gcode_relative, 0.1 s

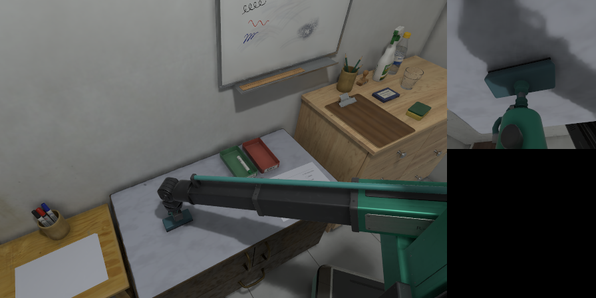R 99 849 567, 0 0 -100, 71 -71 0, 40. Camera -382 494 1521, 67 22 -71, 30 -95 -2

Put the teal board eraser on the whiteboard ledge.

G91 G1 X0.0 Y0.0 Z0.0 A0.0 B0.0 C0.0 S0.0
